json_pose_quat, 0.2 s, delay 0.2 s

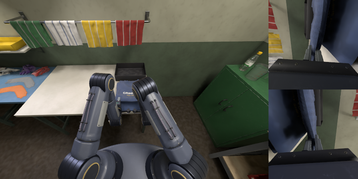R 529 -86 906, 97 2 -25, 25 0 97, 10. L 526 131 907, 97 3 -24, -24 0 -97, 10. Base. Head 0 49. Camera 52 0 1579, 66 0 -75, 0 -100 0
{"right": {"position": [0.529, -0.086, 0.906], "rotation": [0.429, 0.554, 0.564, 0.436], "gripper": 0.010}, "left": {"position": [0.526, 0.131, 0.907], "rotation": [0.442, -0.563, 0.550, -0.429], "gripper": 0.010}, "base": [0.000, 0.000, 0.000], "head": [-0.001, 0.851]}

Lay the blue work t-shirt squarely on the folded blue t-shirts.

{"right": {"position": [0.508, -0.087, 0.876], "rotation": [0.415, 0.565, 0.574, 0.423], "gripper": 0.008}, "left": {"position": [0.505, 0.131, 0.877], "rotation": [0.428, -0.574, 0.561, -0.415], "gripper": 0.007}, "head": [0.001, 0.851]}
